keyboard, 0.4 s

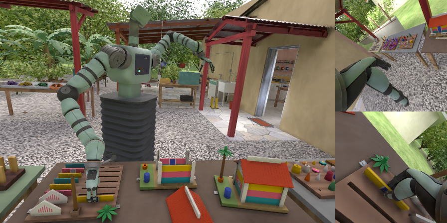R -266 550 581, 0 100 0, 12 0 -99, 4, tips 12 30 105, 18 47 106, 3 46 106. L 304 49 1384, 0 100 0, -93 0 38, 81, tips 13 10 103, 18 -89 104, 3 -90 105. Base. Camera 1280, 2 27 96, 100 -6 0

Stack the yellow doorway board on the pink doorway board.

R> d1 r2 x4 thumb 1 11 -4 index -1 -3 -2 middle 1 -3 -2
